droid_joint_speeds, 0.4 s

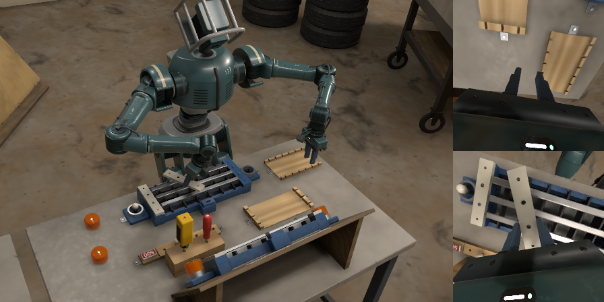R joints 85 50 -91 114 -83 104 36, 349 -225 119, -30 -17 -94, -49 87 0, 33. L joints 89 55 -91 103 89 -88 -48, 460 262 132, 0 0 -100, -99 10 0, 30. Torso joints 436. Base. Camera 1508 -858 1296, -65 44 -61, 52 85 7

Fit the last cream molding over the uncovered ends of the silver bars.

[-0.07, -0.62, 0.07, -0.16, 0.17, -0.16, 0.99, 1.00, 0.00, 0.00, 0.00, 0.00, 0.00, 0.00, 0.00, 0.72, 0.000, 0.000, 0.000, 0.000]
